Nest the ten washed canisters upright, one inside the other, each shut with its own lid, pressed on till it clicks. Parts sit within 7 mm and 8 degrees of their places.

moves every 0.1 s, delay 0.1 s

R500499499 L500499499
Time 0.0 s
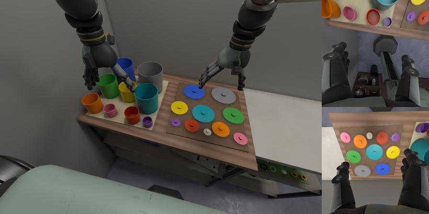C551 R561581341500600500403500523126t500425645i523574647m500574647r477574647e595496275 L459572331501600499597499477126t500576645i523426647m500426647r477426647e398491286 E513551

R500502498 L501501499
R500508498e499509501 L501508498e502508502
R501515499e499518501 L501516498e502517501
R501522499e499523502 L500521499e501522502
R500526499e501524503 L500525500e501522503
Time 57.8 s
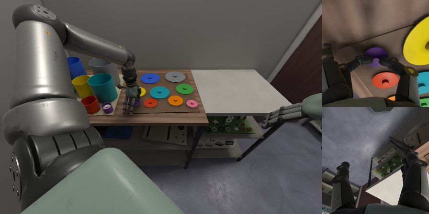C545 R606584300500600500424500565126t500425645i523574647m500574647r477574647e606498226 L461638392500600501535499594012t500517628i523403633m500488629r477403634e423522341 E540545

Li500507505r500507505
Li500507505
Li500507504r500505503
Li500507504m500522486r500505503
Li500506503r500505503
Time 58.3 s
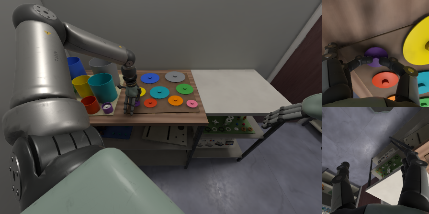C545 R606584300500600500424500565126t500425645i523574647m500574647r477574647e606498226 L461638392500600501535499594012t500517628i523412640m500487630r477412640e423522341 E540545

Li500506503r500505503
L499496498i500506503
L497491497
L491485494i500504502
L485481492
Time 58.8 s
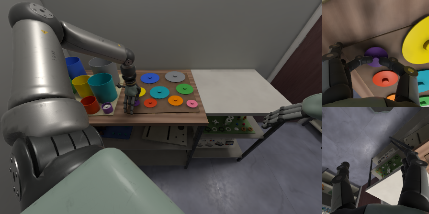C545 R606584300500600499424500565126t500425645i523574647m500574647r477574647e606498226 L459635391500600500535499594012t500516628i523421644m500487630r477417643e420520339 E540545

L478477489
L471475486
L466477484t500488493m500521486r500501500
L463481483
L462487482
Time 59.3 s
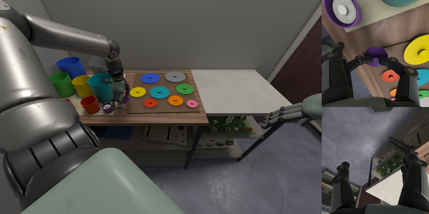C545 R606583300500600500424500565126t500425645i523574647m500574647r477574647e607498226 L445624385501600501535499594012t500516628i523422645m500487630r477418643e409517330 E540545

L463493482m500520486r500503501
L467499484
L474502488r500504501
L482502491
L489501494
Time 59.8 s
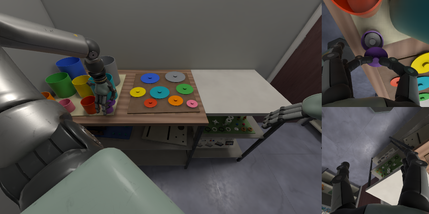C545 R606584300500600500424500565126t500425645i523574647m500574647r477574647e607498226 L427623378501600501535499594012t500516628i523422645m500487630r477422645e400513318 E540545

L496500497
L499500498
hold
hold
hold
L496499499
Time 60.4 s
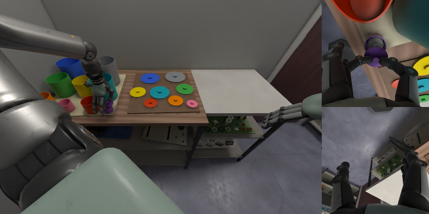C545 R606584300500600499424501565126t500425645i523574647m500574647r477574647e607498226 L425623377500600501535499594012t500516628i523422645m500487630r477423645e399512316 E540545

L492501500
L490504501
L489507501
L493508501
L497508500
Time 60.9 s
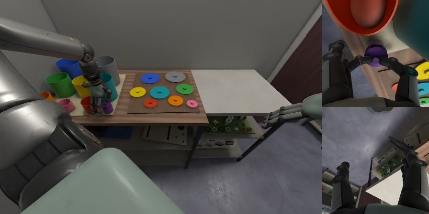C545 R606584300500600500424500565126t500425645i523574647m500574647r477574647e607498226 L421626378500600501535499594012t500516628i523422645m500487630r477423645e399513316 E540545

L499505499500500500500
L500503498
hold
hold
hold
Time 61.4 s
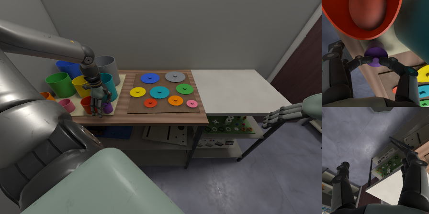C545 R606584300500600500424500565126t500425645i523574647m500574647r477574647e607498226 L421628378500600501535499594012t500517628i523422645m500487630r477423645e398514317 E540545

L500502499
L500505499
L500508499t500488494m500521486
L500512498
L500516498t500487493m500522487
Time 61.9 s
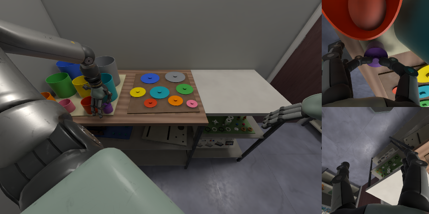C545 R606584301500600500424500565126t500425645i523574647m500574647r477574647e606498227 L420629379500600501535499594012t500516627i523422645m500487629r477423645e398515319 E540545

L500520498
L500522498
L500522498
L500522498
hold
hold
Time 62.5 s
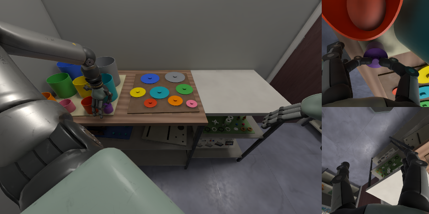C545 R606584301500600500424500565126t500425645i523574647m500574647r477574647e606498228 L420630381500600502535498594013t500516625i523422645m500486626r477423645e398517321 E540545

L499509497
L499499497
L500496498
L500495498
L500494498
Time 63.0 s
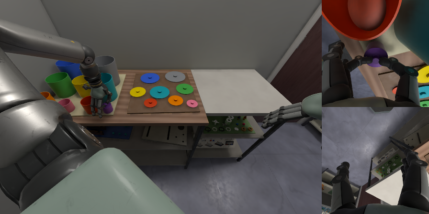C545 R606583301500600499424501565126t500425645i523574647m500574647r477574647e607498226 L421628378500600500535500594012t500516628i523422645m500487629r477423645e399515317 E540545

L500493497
L500494498
L500496499
hold
L500498499
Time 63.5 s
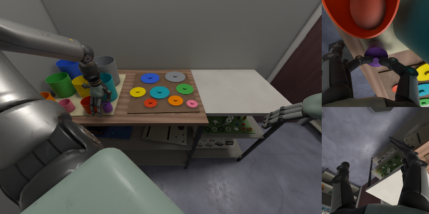C545 R606583300500600500424500565126t500425645i523574647m500574647r477574647e607498226 L421626378501600501535499594012t500517628i523422645m500487630r477423645e399513317 E540545

hold
hold
L500495498
L500490498
L500483499
L500475499
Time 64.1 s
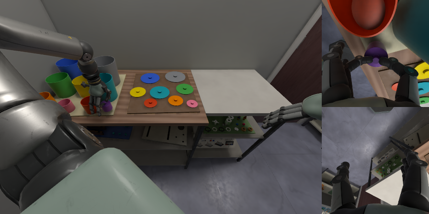C545 R606583300500600499424501565126t500425645i523574647m500574647r477574647e607498226 L421622378500600501535499594012t500517628i523422645m500487630r477423645e399511315 E540545

L499466499
L497459498t500488493m500520486
L492456498500499500500
L487458499500498500500
L479466500500497500500
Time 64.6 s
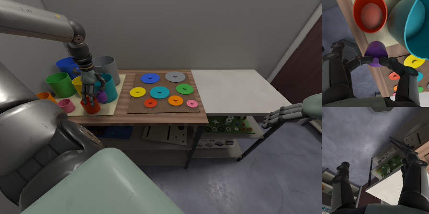C545 R606584300500600500424500565126t500425645i523574647m500574647r477574647e607498226 L418603378500600501534499594012t500517628i523422645m500487630r477423645e401503309 E540545

L471476500500497500500
L462487501500496500500
L456497501500495500500
L453506501500495500500
L452511500500495500500
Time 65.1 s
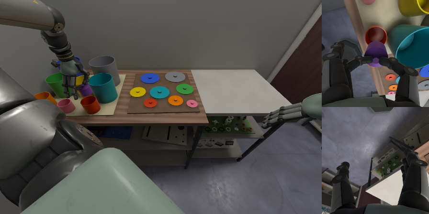C545 R606584301500600500424500565126t500425645i523574647m500574647r477574647e607498226 L399595380501600501527499596012t500517628i523422645m500487630r477423645e402499304 E540545

L451515500500495500500
L452517501500495501500
L457518500500495501500
L462517500500496501500
L469515500500497500500
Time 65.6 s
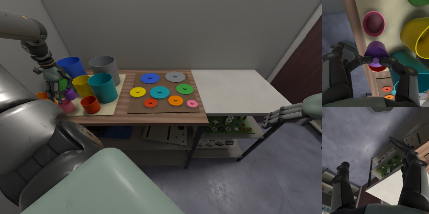C545 R606584300500600500424500565126t500425645i523574647m500574647r477574647e607498226 L373605381501600500518499598012t500517628i523422645m500487630r477423645e399506309 E540545

L477513500501497500500
L485509499
L491505498500499501500
hold
hold
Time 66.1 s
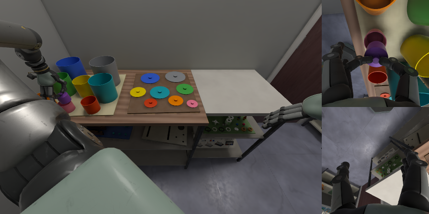C545 R606584300500600500424500565126t500425645i523574647m500574647r477574647e607498226 L363611381501600500515500599012t500517628i523422645m500487630r477423645e397513313 E540545

hold
L500499499
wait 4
Lt500488494m500521485
L501499498
hold
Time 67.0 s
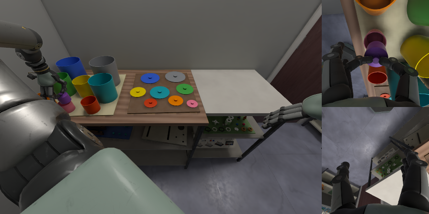C545 R606584300500600500424500565126t500425645i523574647m500574647r477574647e607498226 L363611381500600500515500599012t500517628i523422645m500487630r477423645e397513313 E540545

hold
hold
L497498498
L493499498
L491501498499500500500
L490503497
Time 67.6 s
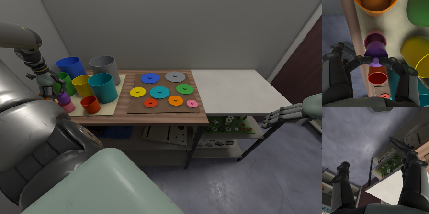C545 R606584300500600500424500565126t500425645i523574647m500574647r477574647e607498226 L362611381500600500515500599012t500517628i523422645m500488630r477423645e396513313 E540545

L493506498499500500500
L498508498
L501514499
L501520499
L501523499
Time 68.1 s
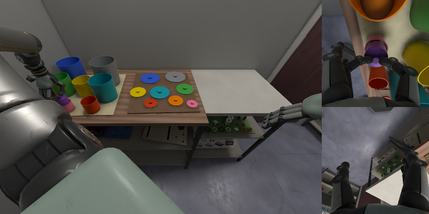C545 R606584300500600500424500565126t500425645i523574647m500574647r477574647e607498226 L359616381501600499515501599012t500517628i523422645m500488630r477423645e396517316 E540545

L501522499t500491495m500516489
L501515499t500497499m500506497
L501507499t500501500m500500501
Lm500499500
Lt500501500
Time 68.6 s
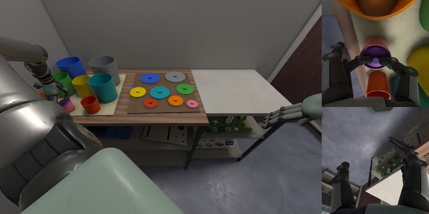C545 R606584300500600499424501565126t500425645i523574647m500574647r477574647e607498226 L360626381501600499514501599013t500517628i523422645m500487631r477423645e394522317 E540545

Lt500501500m500500499
Lt500503500i500497499m500497499r500497499
Lt500505500m500495499
Lt500505500
Lt500505500
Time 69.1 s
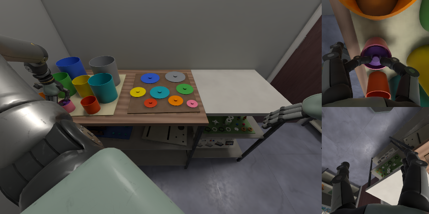C545 R606584300500600500424500565126t500425645i523574647m500574647r477574647e607498226 L360626381500600499515501599018t500520628i523420644m500484630r477421644e394522317 E540545

hold
hold
Lt500502501m500499501
L500499498t500500502i500479485m500498501r500477485
L500494498t500497501i500480486m500502500r500479486
L500488499t500496500i500488492m500504498r500487492
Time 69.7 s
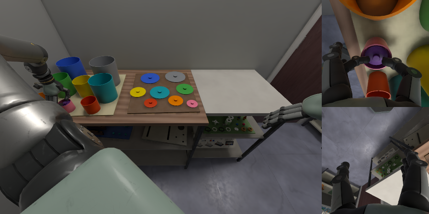C545 R606584301500600500424500565126t500425645i523574647m500574647r477574647e607498226 L360625381501600499515501599025t500523628i523415642m500481630r477415642e394522317 E540545

L500479499t500498500i500495496m500502499r500495496
L500470498501500500500t500502500i500497497m500497500r500497498
L500461498t500505501i500496496m500493502r500497497
L500456498
L500459499
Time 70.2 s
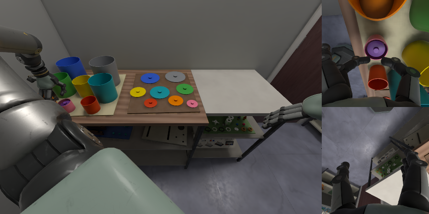C545 R606584300500600499424501565126t500425645i523574647m500574647r477574647e607498226 L360613381500600500515500599025t500522628i523400631m500480630r477398630e397515315 E540545

L500467498i500499500r500496496
L500477498501500500500r500496496
L500486499r500496496
L500493499r500496496
Lr500496496
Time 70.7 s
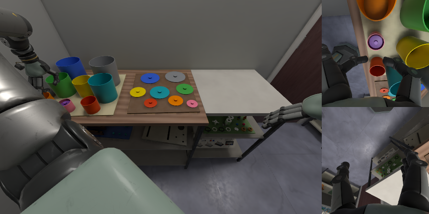C545 R606584300500600499424501565126t500425645i523574647m500574647r477574647e607498226 L360597381500600501515499599032t500526629i523397629m500476631r477401632e401507313 E540545

Lr500496496
L500499498
hold
hold
Lr500496496 B502498497
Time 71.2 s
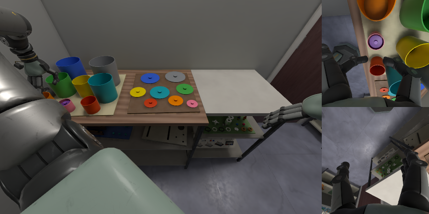C545 R606584300500600500424500565126t500425645i523574647m500574647r477574647e607498226 L360597381500600501515499599032t500526629i523398629m500476631r477402633e401507313 E540545

B509493488
B519486475
L505497500500500500500 B528479463
Lr500496496 B536473452
B542467443
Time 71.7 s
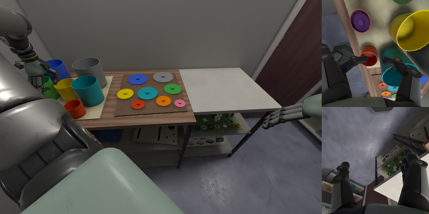C545 R607583300501600500424501565126t500425645i523574647m500574647r477574647e606498227 L361597381501600501515499599032t500526629i523398629m500476631r477402633e398507311 E540545

B546463438
L499499497 B549460433
Lr500496496 B549460432
B548460432
B545463438
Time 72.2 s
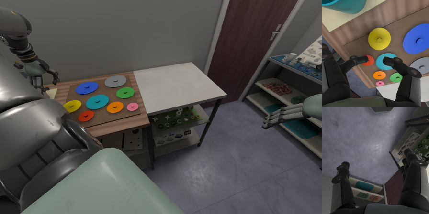C545 R606584300500600499424500565126t500425645i523574647m500574647r477574647e603498227 L360597380501600500515500599032t500526629i523398629m500476631r477402633e395507309 E540545

B541467443
Lr500496496 B534473452
B527479462
B518486475
B508494488
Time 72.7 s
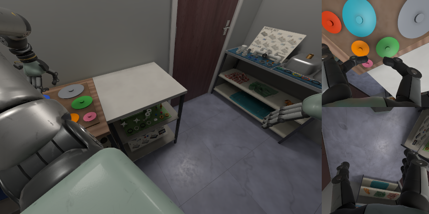C545 R605584300500600500424500565126t500425645i523574647m500574647r477574647e604498226 L359596380500600500515500599032t500526629i523398629m500476631r477403634e397507312 E540545

Lr500496497
hold
hold
Lr500496496
hold
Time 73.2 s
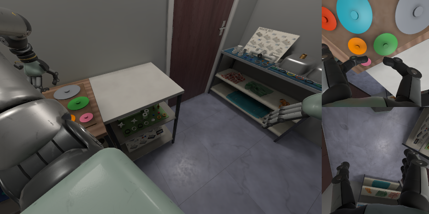C545 R606583301501600500424501565126t500425645i523574647m500574647r477574647e608498226 L360597381501600501515499599032t500526629i523398629m500476631r477400632e402507314 E540545

Lr500496497
Lr500497498
Lr500496497
Lr500499499
hold
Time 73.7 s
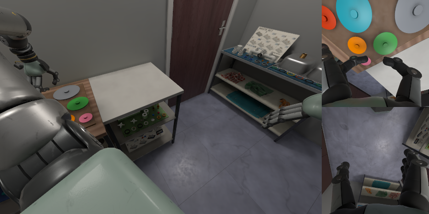C545 R606583300500600500424500565126t500425645i523574647m500574647r477574647e607498226 L360597381501600501515499599032t500526629i523398629m500476631r477398630e401507313 E540545

L503500497
L506503495
L511509492
L517515488
L523521484
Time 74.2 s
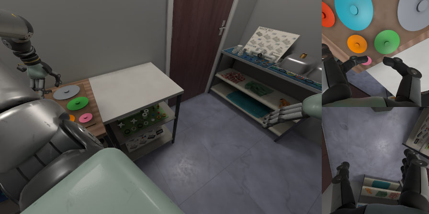C545 R606584300500600499424500565126t500425645i523574647m500574647r477574647e607498226 L363600379501600501515499599032t500526629i523398629m500476631r477398629e400507311 E540545

L529526481
L532529480
L534531479
L534531479
L532530479
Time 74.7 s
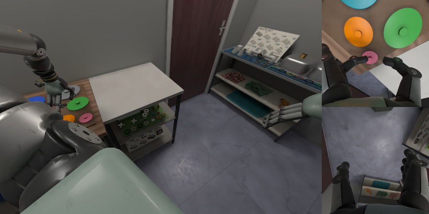C545 R606584301500600499424500565126t500425645i523574647m500574647r477574647e607498226 L381618368500600501514499599032t500526629i523398629m500476631r477398629e392508300 E540545

L528526482
L523520485500499500500
L517515489
L511509492
L506504495
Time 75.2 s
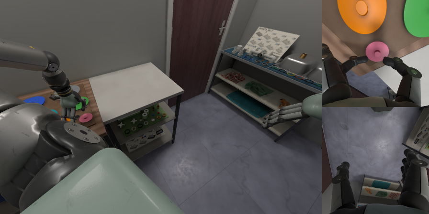C545 R606584301500600499424500565126t500425645i523574647m500574647r477574647e607498226 L393629361500600501514499599032t500526629i523398629m500476631r477398629e390511299 E540545

hold
hold
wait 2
L500502500
L500505502
L501510503
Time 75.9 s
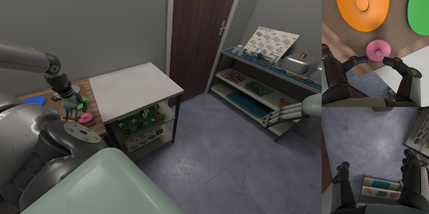C545 R606584301500600500424500565126t500425645i523574647m500574647r477574647e607498226 L393630361500600500514499599032t500526629i523398629m500476631r477398629e389512300 E540545

L501514503t500498500m500502500
L501514502t500495500m500505500
L501511501m500505500
L501508499t500496500m500505500
L500504499t500497500m500505500
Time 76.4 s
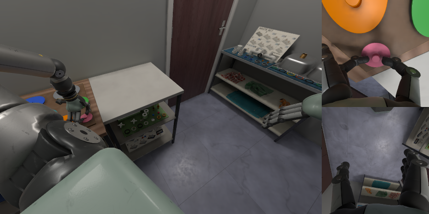C545 R606584301500600499424501565126t500425645i523574647m500574647r477574647e607498226 L394636363501600500514500599025t500523629i523398629m500480631r477398629e389516303 E540545

L500502498m500505500
Lt500497500m500505500
Lt500497500m500505500
L500502499t500496500m500499500
Lt500498499m500504498r500501501
Lt500493496i500503502m500513493r500504503
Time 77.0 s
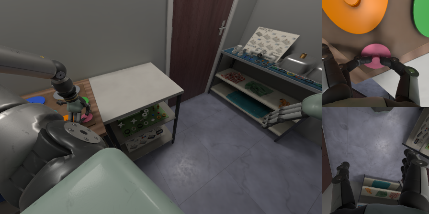C545 R606584301500600500424500565126t500425645i523574647m500574647r477574647e607498227 L393637363500600501513499599017t500519629i523398629m500484630r477398629e389516304 E540545

Lt500489493i500506505m500521487r500506505
Lt500488493i500506505m500522487r500506505
Lt500488494i500506505m500522487r500506505
Li500506505r500506505
Li500507505r500507505
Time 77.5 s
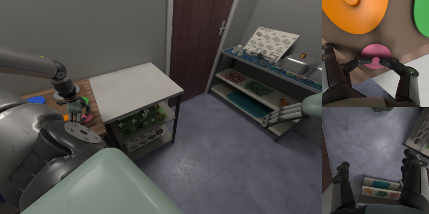C545 R606584301500600500424500565126t500425645i523574647m500574647r477574647e607498226 L393637363500600501513499599014t500518627i523405635m500486629r477405636e389516304 E540545

Li500506504r500506504
hold
Li500505503r500504502
hold
L500500499i500506503r500504502
L500496499i500506503r500505502
L500490499t500487493i500506504r500505503
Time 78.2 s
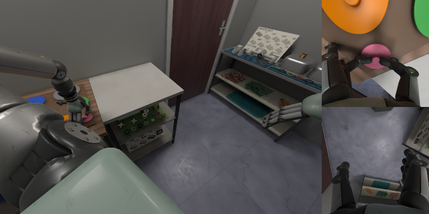C545 R606584301500600499424501565126t500425645i523574647m500574647r477574647e607498226 L393637363500600500513500599014t500518628i523413640m500486630r477416642e389516304 E540545

L500482499i500507504r500505502
L501474498r500504502e501490490
L501466498i500502501e502487487
L500460499i500501500m500522485r500502501
L499457499
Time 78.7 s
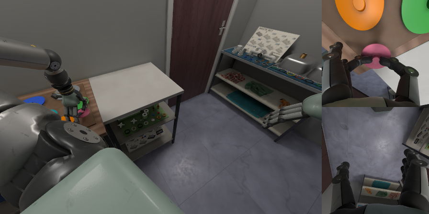C545 R606584300500600500424500565126t500425645i523574647m500574647r477574647e607498226 L394624363500600501514499599014t500518628i523419644m500486630r477421645e390511299 E540545

L500457499
L500457499i500503501
L499459498
L499464499
L500472499e503494495
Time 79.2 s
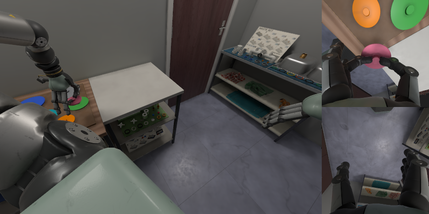C545 R606584301500600499424501565126t500425645i523574647m500574647r477574647e607498226 L393601363500600501514499599014t500518628i523422645m500486630r477422645e395500291 E540545

L500481499e498501497
L500488499e497503499
hold
hold
hold
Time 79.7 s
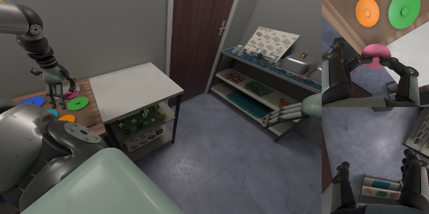C545 R606584301500600500424500565126t500425645i523574647m500574647r477574647e607498226 L393594363500600501514499599014t500518628i523422645m500486630r477422645e395499289 E540545

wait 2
B497503503
B490509510
L498499498 B483516517
B477523523
B471529529
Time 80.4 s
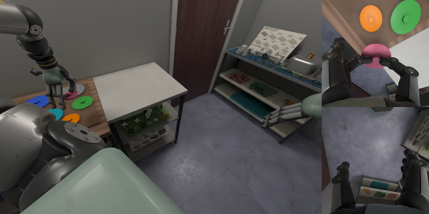C545 R605584300500600499424500565126t500425645i523574647m500574647r477574647e605498226 L393594362500600500514500599014t500518628i523422645m500486630r477422645e393499288 E540545

B465533534
B460537539
B456541543
B453543546
B450544548
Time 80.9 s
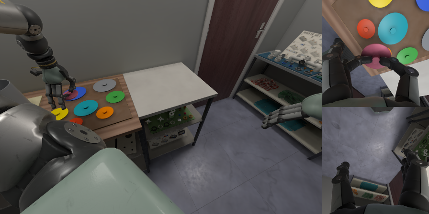C545 R606584300500600499424500565126t500425645i523574647m500574647r477574647e606498226 L393594362500600500514500599014t500518628i523422645m500486630r477422645e394499288 E540545

B449545549
B450546549
B451545549
B453543546
B456540543
